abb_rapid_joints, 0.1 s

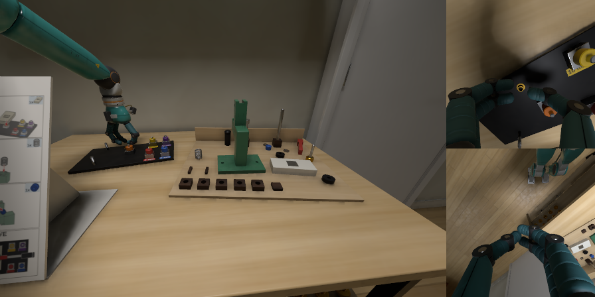R joints 98 92 -54 126 118 -102 -28, 332 -272 336, 0 1 -100, 0 100 1, 0, tips 0 -7 145, 12 3 146, -12 3 146. L joints 66 91 -94 61 -59 58 -94, 376 672 27, -1 0 -100, 34 -94 0, 19, tips 0 19 129, 12 -18 130, -12 -17 131. Torso joints 466. Base. Head 37 26. Camera 181 55 266, 72 54 -44, 60 -80 0
T_ROB_R: MoveAbsJ [98.1,91.5,-53.6,125.7,118.4,-101.7,-27.9], vmax, fine, tool0;
T_ROB_R: g_MoveTo 0.0;
T_ROB_R: Set_thumb [0.0,-7.2,144.9];
T_ROB_R: Set_index [11.5,3.0,146.2];
T_ROB_R: Set_middle [-11.5,3.0,146.2];
T_ROB_L: MoveAbsJ [66.1,91.3,-93.5,61.0,-59.4,58.4,-94.1], vmax, fine, tool0;
T_ROB_L: g_MoveTo 18.8;
T_ROB_L: Set_thumb [0.0,18.6,129.0];
T_ROB_L: Set_index [11.5,-17.6,130.5];
T_ROB_L: Set_middle [-11.5,-17.1,130.5];
Set_torso [466.2];
Set_base [0.0,0.0,0.0];
Set_head [36.9,26.0];

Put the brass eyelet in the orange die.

T_ROB_R: Set_thumb [0.0,-6.2,144.5];
T_ROB_R: Set_index [11.5,1.6,145.7];
T_ROB_R: Set_middle [-11.5,1.6,145.7];
T_ROB_L: MoveAbsJ [65.9,91.5,-93.6,61.6,-59.6,57.5,-93.7], vmax, fine, tool0;
T_ROB_L: g_MoveTo 16.5;
T_ROB_L: Set_thumb [0.0,16.6,128.5];
T_ROB_L: Set_index [11.5,-16.1,130.0];
T_ROB_L: Set_middle [-11.5,-15.5,130.0];
Set_base [0.0,0.1,0.0];
